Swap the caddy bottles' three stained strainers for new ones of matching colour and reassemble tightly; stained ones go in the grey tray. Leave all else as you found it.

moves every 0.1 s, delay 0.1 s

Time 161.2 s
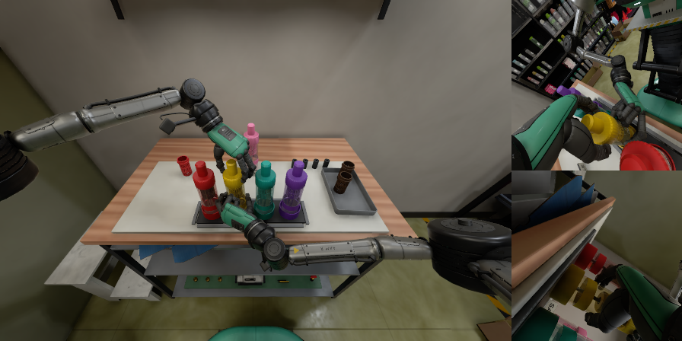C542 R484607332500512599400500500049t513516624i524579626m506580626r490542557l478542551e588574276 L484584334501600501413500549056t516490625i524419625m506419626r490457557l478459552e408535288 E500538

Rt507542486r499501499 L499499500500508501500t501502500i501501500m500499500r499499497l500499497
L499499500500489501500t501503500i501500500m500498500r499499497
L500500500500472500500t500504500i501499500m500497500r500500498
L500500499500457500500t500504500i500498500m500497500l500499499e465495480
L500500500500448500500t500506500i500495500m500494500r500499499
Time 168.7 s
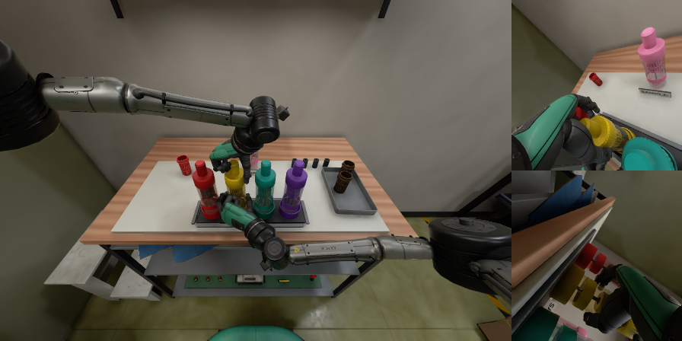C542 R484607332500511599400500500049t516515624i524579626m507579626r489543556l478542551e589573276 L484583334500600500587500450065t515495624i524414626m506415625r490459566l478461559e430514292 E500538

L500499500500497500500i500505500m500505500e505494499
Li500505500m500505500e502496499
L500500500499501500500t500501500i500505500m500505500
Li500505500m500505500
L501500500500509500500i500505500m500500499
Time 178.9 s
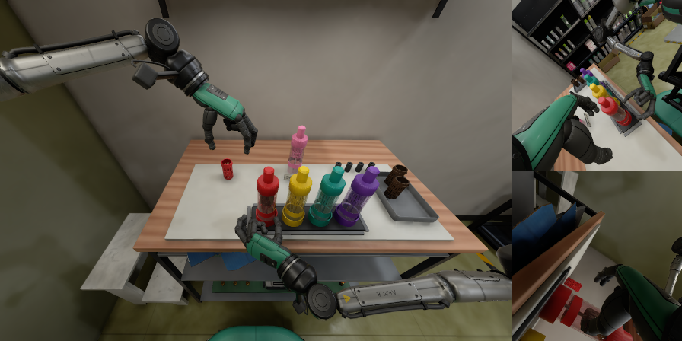C542 R503607311500512599400500500073t515502624i523591626m506591625r490540566l479539560e607568262 L484559332500600500401500514070t515496625i523411625m506411625r490460566l478461559e400520281 E500538

R507499513 L528501493500517500500e526500516
R502501508 L529502493500518500500e529503517
L527501494500519500500e529501515
R500500500 L524503494500519500500e529502513
L521504494500518500500e528502511
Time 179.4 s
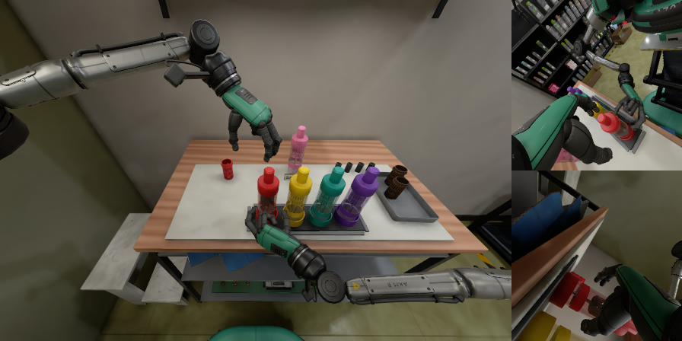C542 R508607316500512599400500500073t515502624i523591626m506591625r490540566l479539560e610565260 L498560328500600500410500544070t515496625i523411625m506411625r490460566l478461559e414520289 E500538

L518514495500514500500
L516525496500510500500
L509532498
L504531499
L500524500
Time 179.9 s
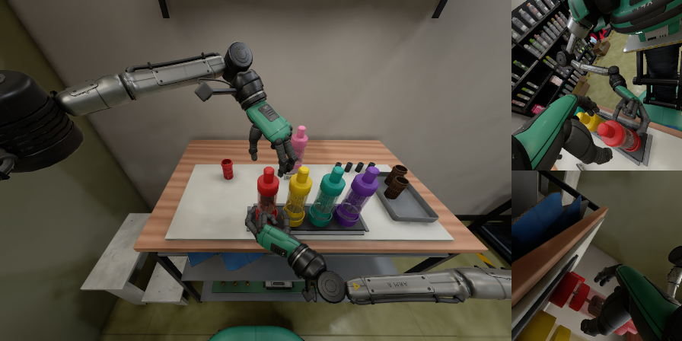C542 R508607316500512599400500500073t515502624i523591626m506591625r490540566l479539560e610565260 L507571326500600500422500563070t515496625i523411625m506411625r490460566l478461559e425527294 E500538

L499515500e500504501
L500507500
hold
hold
hold
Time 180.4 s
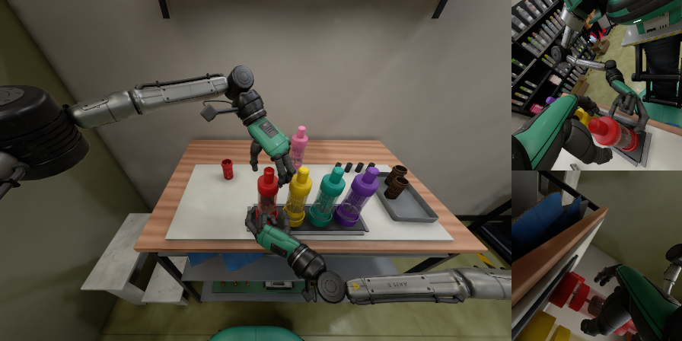C542 R508607316500512599400500500073t515502624i523591626m506591625r490540566l479539560e610565261 L507577326500600500422500563070t515496625i523411625m506411625r490460566l478461559e424528294 E500538

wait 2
R499500512500501499500 L499504499
R498500523t500504500m500497500 L499510498500501500500
R498500524t500506500i500497499m500495500 L499513498
R499500518t500506500m500495500 L500513499t500498500i500503500m500503500
R500499509t500506500i500496500m500495500 L500510500t500496500i500505500m500505500
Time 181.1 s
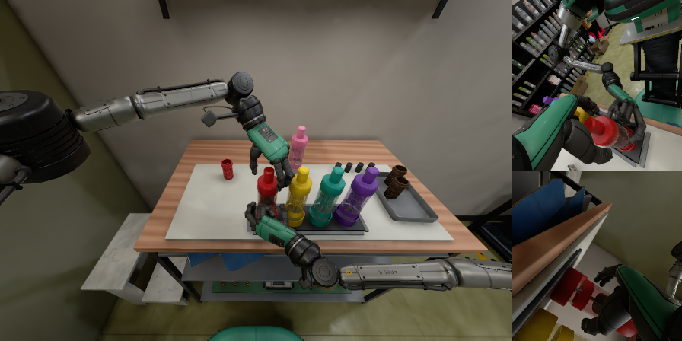C542 R508607323501512599400501501069t515505624i523590626m506589625r490540566l479539560e608565263 L507580326500600500423500564070t515496625i523411625m506411625r490460566l478461559e424530294 E500538

R500499503t500505500i500494500m500495500 L500507500t500496500m500505500
Rt500505500i500494500m500495500 Lt500496500i500505500m500505500
Rt500504500i500495500m500495500 L500501499t500496500i500505500m500505500
Rt500504500i500495500m500495500 Lt500496500i500505500m500505500
Rt500507500i500496500m500497500 Lt500496500i500505500m500505500
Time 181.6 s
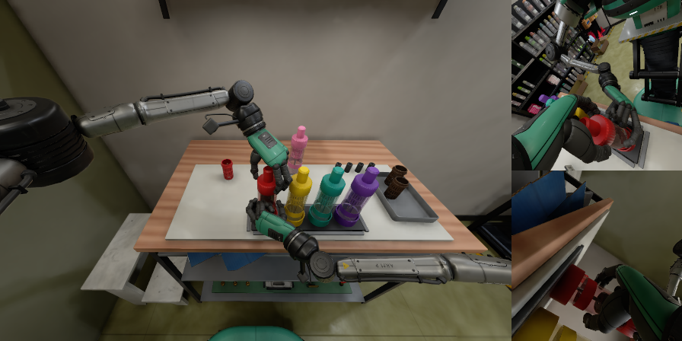C542 R507607326501512599400501501054t515512624i523582625m506582625r490540566l479539560e608565264 L507584325500600500423500564057t515490625i523419625m506418625r490460566l478461559e424531294 E500538

Rt501524496i499489499m500490498r500501498l500500498 L500500500500498499500t500496500i500505500m500499500
Rt503539489i499481497m500482495r500500497l501500497 L501500500500487500500t500501500i500505500m500499500
Rt504543486i498478496m500479493 L501500501500474500500t500492499i500503499m500504499e478491492
Rt504543485i498476495m499477493r500500497l501501497 L500500500501460500500t502475496i499511498m500513497r500500498l501499498
Rr500500497 L500499500501450500500t504459489i498518496m499520494r500500497
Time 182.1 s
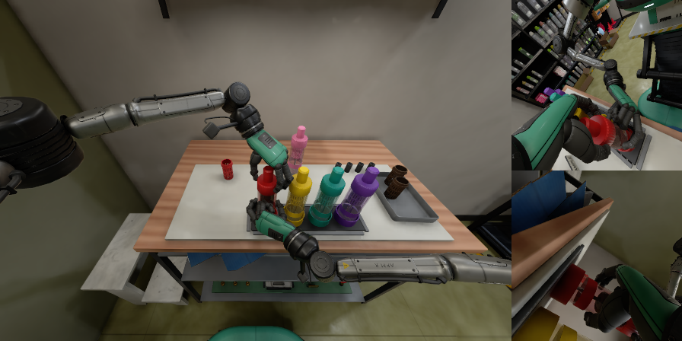C542 R507607326501512599400500501050t515516624i523580625m506580625r490540563l479539557e608565264 L507584326500600500409500542053t513489624i524423625m507419625r490460566l478461559e416528291 E500538

Rl500500498e501500500 L501499500500450499500t507456487i497520496m499522494l501499497e476468483
Rt505545484r500500497l500500498 L501499501500454499500t511455486i496521495m498524493r500500497
L501499502501457499500t513454485r500500497l500500498e500452485
Rt506545484m500479495r500501497l500501498 L501499502501459500500l500500498
L501499501501462500500t509455485i496521495r500500497l500500498
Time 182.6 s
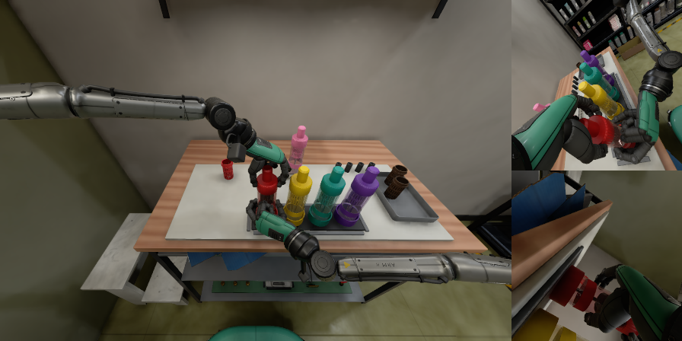C542 R507607325499512599400501499050t514515625i523579625m506580624r490540559l479540554e608565264 L508583326500600500407500464049t515487624i525424625m505421625r490459563l479460556e412508284 E500538

L501500500501463500500t504466491i497517496m500518495e518470493
Rm499478494r499501498l500501498 L500500500500460501500t500488499i499506499m501506499r500500501l500500501e511495503
L500500502500456500500t498501500i501500500m501500500e511509510
L500500502501452500500t498502500i501500500m500499500
Rr500502499 L501500501501447501500i500499500m500499500
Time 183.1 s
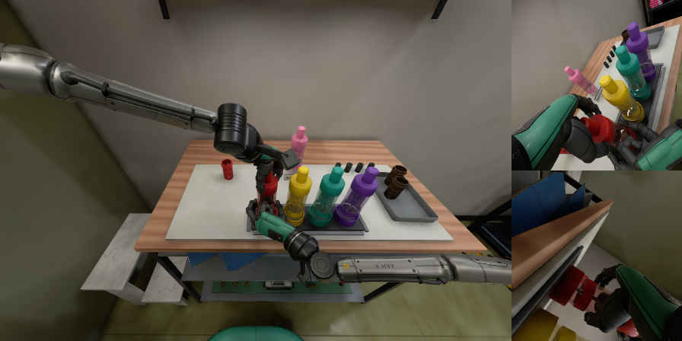C542 R507607325500512599400501500050t514515624i523580625m506580625r490542556l478541551e608565264 L508583326500600499446500416052t517488624i525422625m506419625r490459563l478460555e417503284 E500538

L502500500500444501500i499500500e550491509
L502500500500442501500t500494500i498503500m501502500r500501503l501501504
L501499500500442501500t500487499i498507499m501506499r500500501l501501502
L501500499500443501500t501480497i498511499m500509498r500499498l501500499e550509506
L501500499500449500500t501477496i498513498m500511497r500500497
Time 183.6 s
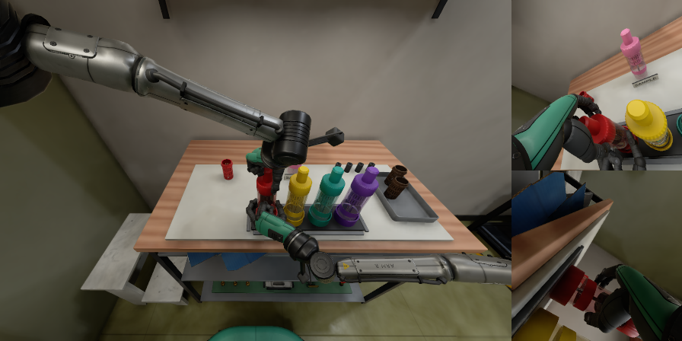C542 R507607325501512599400501500050t514515625i523580625m506580625r490543556l478541551e608565264 L508583327500600500541500409053t515487624i525421625m506418625r490460565l479461558e440502288 E500538

L502499499500459500500t502481497i498511499m500510498r500500497e529518506
L502499499499473500500t501491499i499506499m500505499r500500499e515521508
L500500500499487500500t500501500i499500500m500500501r500500502l500500502
L499500500499503500500t500501500i500499500m500499500r500500502e495506503
L499500499500519500500t500502500i500499500m500499500e485501502
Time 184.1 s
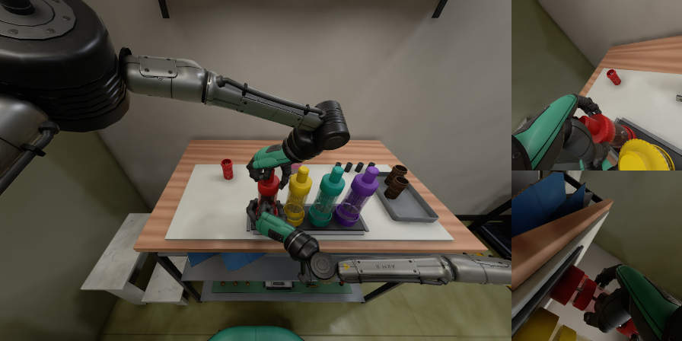C542 R507607325501512599400501501050t515515625i523580625m506580625r490543556l478541551e608565264 L509583327500600500587500450053t515487624i525420625m506417626r490459563l479460556e452509291 E500538

L499500499500534500500t499502500i500498500m500498500
L499500500500547500500t499503500i500498500m500497500
L499500500500554500500t499507500i499492500m500493500r500500501l500501501
L499499500500557499500t500506500i498492500m500496500
L499499499499557499500i498494500r500500502l500500501e447501491
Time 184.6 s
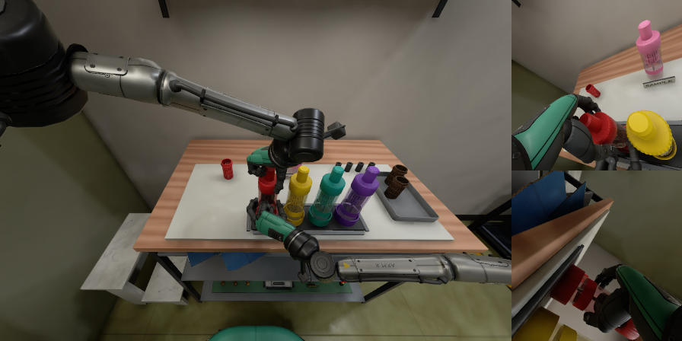C542 R507607325501512599400501501050t516515625i523580625m506580625r490543556l478541551e608565264 L508583326499600500540500408062t515491624i525415625m506413625r490459564l479460558e438507291 E500538

L499500499500557500500i499499500l500500501
L499500500500555500500i500501500e455510489
L499501500500551499500i500502500
L499500500499548499500e472513492
L499499500500544499500
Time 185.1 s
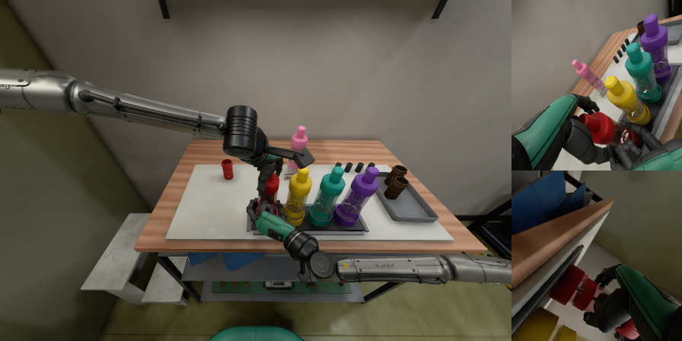C542 R507607326501512599400501501050t516515625i523580625m506580625r490543556l478541551e608565264 L508583326499600500445500416069t515495624i524410625m506411625r490459566l478461559e414511286 E500538

L499499501500541499500
L500499501499540499500l501500501e491534504
L500499501499542499500e497549509
L499500500500545499500e506554511
L498500500500549500500
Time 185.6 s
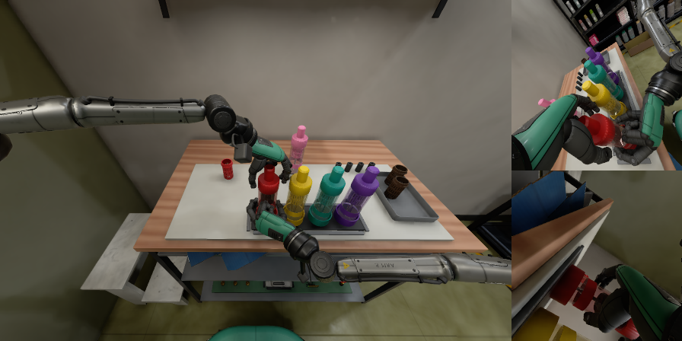C542 R507607325501512599400501501050t516515625i523580625m506580625r490543556l478541551e608565264 L508583326500600500401500485069t515495624i524411625m506411625r490459566l479461560e409531288 E500538

L499501500500553500500t500499500i500501500m500501500
L500500500500549500500t500495500i500505500m500505500
L500500500500540500500
L500499500500525500500t500495500i500505500m500505500
Lt500495500i500505500m500505500
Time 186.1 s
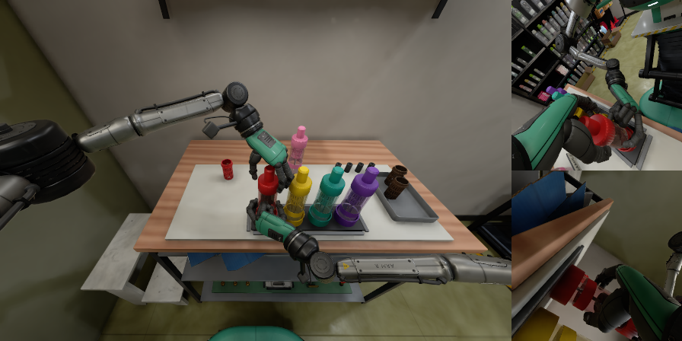C542 R507607325501512599400501501050t516515625i523580625m506579625r490543556l478541551e608565264 L507583326500600500418500557062t515492624i524415625m506415626r490459566l479461560e422539294 E500538

Lt500495500i500505500m500505500
Lt500501500
L500500500501490500500t500490500i500504500m500505499r500500499l500500499e490496498
L500500500500478500500t502475496i499510499m500511497r500500497l500500497
L499500500500464500500t503465493i499514498m500515496
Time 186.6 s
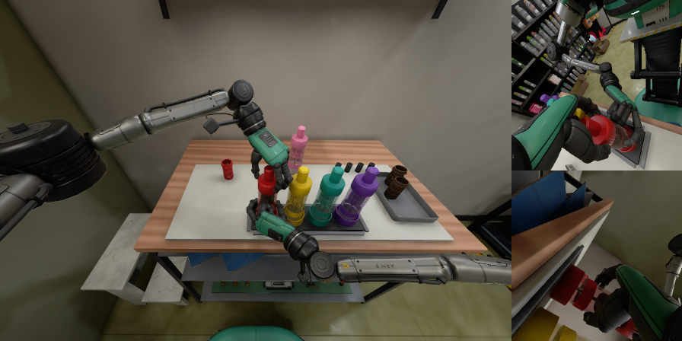C542 R507607325501512599400501501050t516515625i523580625m506580625r490543556l478541551e608565264 L507583326500600500420500560054t515489624i524421626m506419626r490459566l479461560e423539294 E500538

L500500501500452500500t503470494i499512498m500514497r500500497l501500497e463488485
L500500500500448500500t502474495r500500497l501499497
L501500500500450500500t502480497i499510499m499512498
L501501500501453500500t501484498i499507499m499510498r500500497l500500498
L500501501501455500500t501488499i499505500m499508499r500500497l500500498
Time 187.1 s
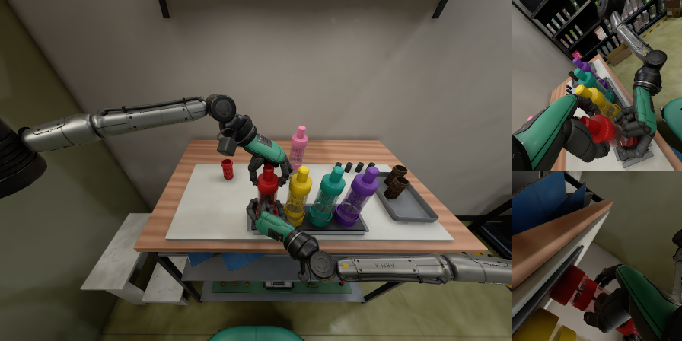C542 R507607326501512599400501501050t515515625i523580625m506580625r490543556l478541551e608565264 L508583326500600499401500486051t515486625i524422625m507419625r490459562l479460555e408532288 E500538

L500501501501456500500t501491499i499504499m500507499l500500498
L500501501500454500500t500492499m500506499r500499497l500499498
L500501500500451501500t500492499
L500501501500448501500t500489499i499506500m500508499l500499499
L501501501501445501500t500486498i499507499m499510498r499499499l500499499
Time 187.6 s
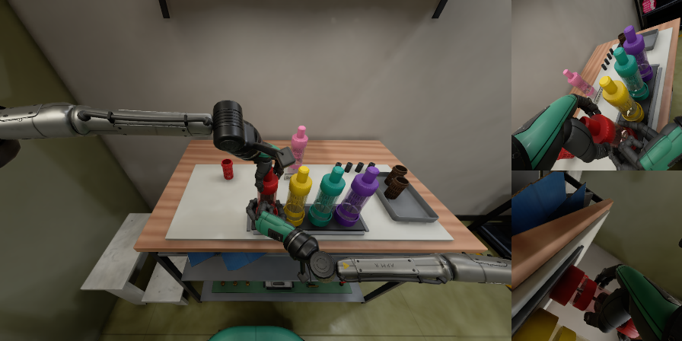C542 R507607325501512599400501500050t515515625i523580625m506580625r490543556l478541551e608565264 L508583326500600500443500418053t516487624i524421625m507418625r490459558l479460552e410523288 E500538

L501501501501443501500t500484498i499508499e548493516
L500501500500442501500r500499499
L500500500500443501500i499507500r500499499
L501501499500443501500e552501507
Re500499500 L501501499499448501500t500486499m500509499e550489501
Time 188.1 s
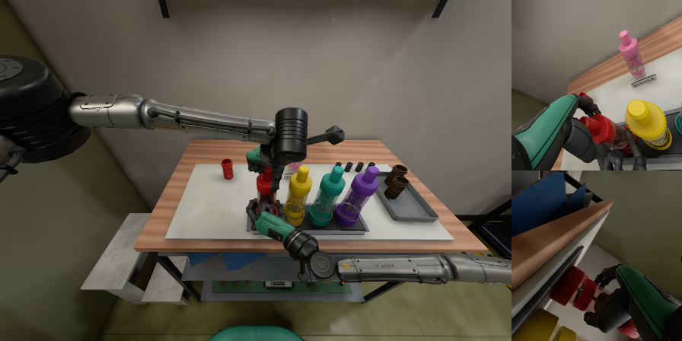C542 R507607325501512599400501500050t515515625i523580625m506580625r490543556l478541551e608565264 L508582327501600500547500412052t516487624i524421625m506419625r490458557l478459551e438521295 E500538

L501500499499457501500e543482496
L501500499500471501500t500492499i500504499m500505499
L500500499500486501500t500499500i500501500m500501500e515496498
L500501499499495500500t500501500i500499500m500499500
Lt500502500i500498500m500499500
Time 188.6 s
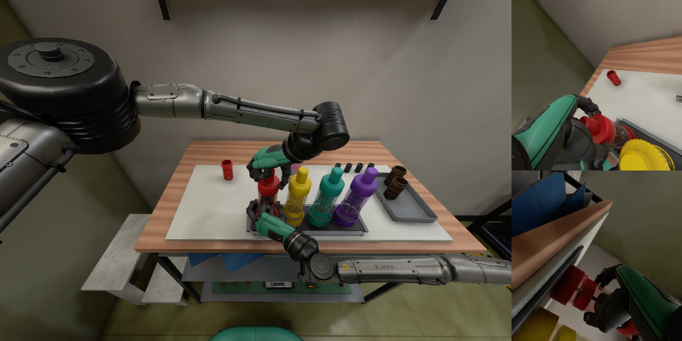C542 R507608325501512599400501501050t516515625i523580625m506580625r490543556l478541551e608565264 L509583327499600501586501450053t515488624i524421625m506418625r490457556l478459551e450517294 E500538

Lt500502500i499498500m499498500
L500501500500501500500t500503500i499498500m499498500
Rt503544484 L500500500t500507500i499492500m500493500r500502502l500501502
Lt500506500i499491500m500494500r500501504l500501503
Lm500497500l501503504
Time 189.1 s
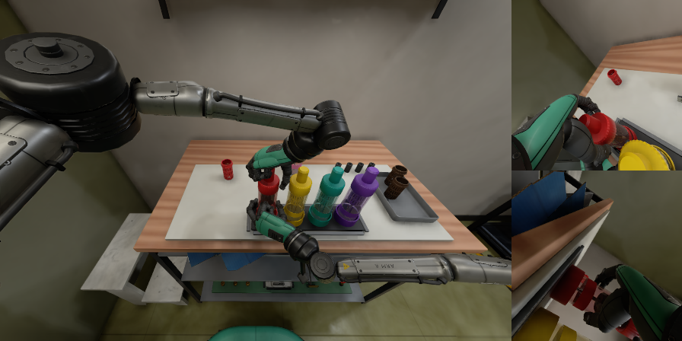C542 R507607325501512599400501501050t516515625i523580625m506580625r490543556l478541551e608565264 L509583327500600500587500450062t515492624i524415626m506414626r490458557l478459552e450517294 E500538

L500499500500506500500t500501500i500499500r500501506l501501505
L499500500500518500500m500501500
L499500500500532500500r500501505l500500503
L498500500500545500500i500501500r500500502e463487496
L498499500500553499500r500500502l500500502
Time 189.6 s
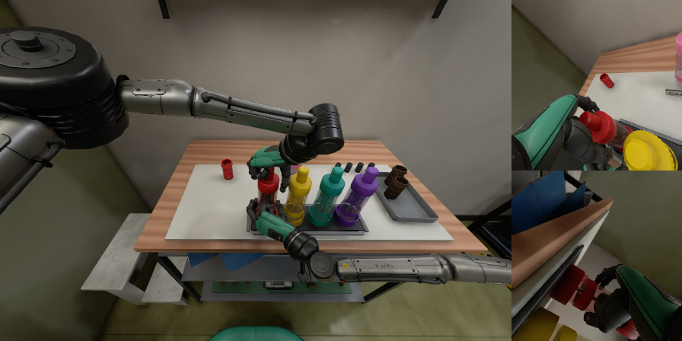C542 R507607326501512599400500501050t515515624i523580625m506580625r490543556l478541551e608565264 L509583327499600500572500431070t515495624i523410626m506411626r490460564l479461558e445515294 E500538

L499499499500556500500
L499499499500556500500e449500490
L499500499499556500500
L499500500499555499500e455506486
L499500500500551499500
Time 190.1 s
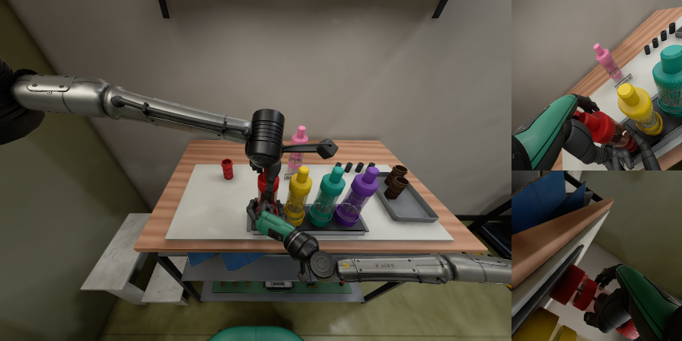C542 R507607326501512599400501501050t515515624i523580625m506580625r490543556l478541551e608565264 L508583326499600500482500402070t515495624i523411626m506411626r490460566l478461560e421514290 E500538

L499499500500548499500e472507489
L500499500499545499500
L500499501499542499500
L500499501499541499500
L500499501500543499500e500542508
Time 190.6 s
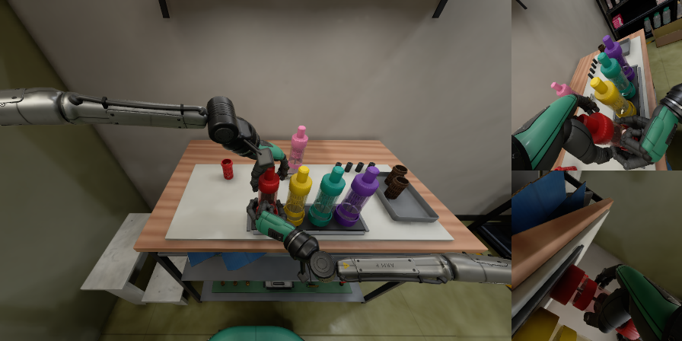C542 R507607325501512599400500501050t515515624i523580625m506580625r490543556l478541551e608565264 L508583326499600500414499449070t515495624i523411626m506411626r490460566l478461560e408519285 E500538

L499500500500545499500e507549510
L498501500500549500500
L499500500500553500500t500499500m500501500
L500500499500550500500t500495500i500504500m500505500
L500499500500540500500
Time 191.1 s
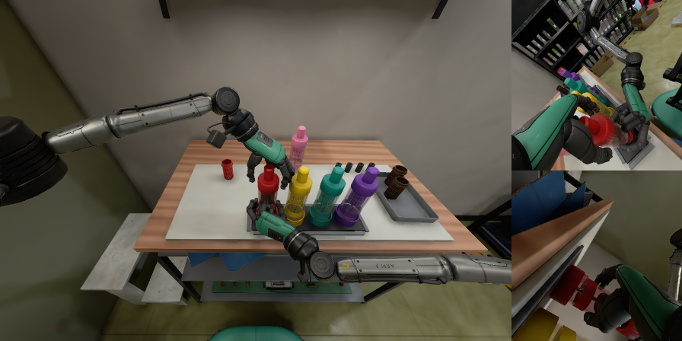C542 R507607325501512599400501501050t515515624i523580625m506580625r490543556l478541551e608565264 L507583326500600500408500538069t515495624i523411626m506411626r490460566l478461560e419539293 E500538

L500499500500524500500t500495500i500504500m500505500
L500500500500510500500t500496500i500504500m500505500
Lt500496500i500504500m500505500
L499500500501499501500t499496500i500504500m500504500
L500500500501490501500t499499500i500501500m500501500
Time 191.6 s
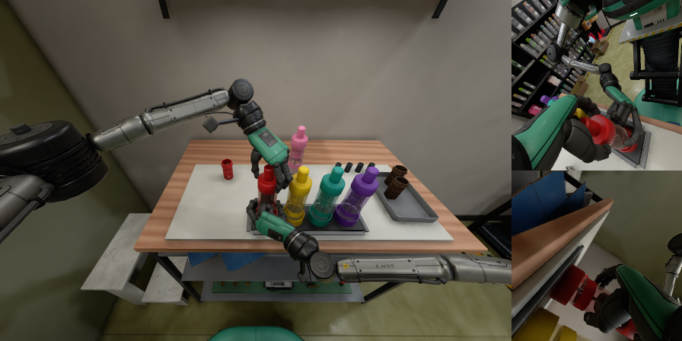C542 R507607325501512599400501501050t515515624i523580625m506580625r490543556l478541551e608565264 L507583326501600499423501564056t516489624i523417626m506419626r490460566l478461560e425539294 E500538

L501500500500478500500t501483498i500507499m500509498r500500498l501500498e479495494
L500500500500464500500t503468494i499514498m500516496r500500497
L500500500500452500500t504464492i499516498m500518495l501500497
L500500500500448500500t504468493r500500497e467483485
L500500500501450500500t503475495i499511498m499516496r500500497l501500497
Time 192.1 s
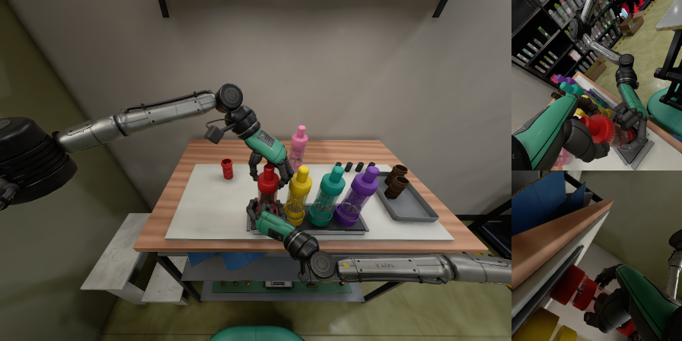C542 R507607325501512599400501501050t515515624i523580625m506580625r490543556l478541551e608565264 L508582326499600500402499522051t515486624i524421625m506419625r490460564l479461558e413536290 E500538

L501500500501453500500t503481497i499508499m499513497r500500497
L501500500501454500500t502486498i499506499m500510498r500500497l500500498
L500501500500455500500t501490499i499504500m500508499r500500497l500500498e499495499
L500501500501452500500t501493499i500502500m500507499l500500498e507508505
L500501501501446500500m500506499r500499498l500499498
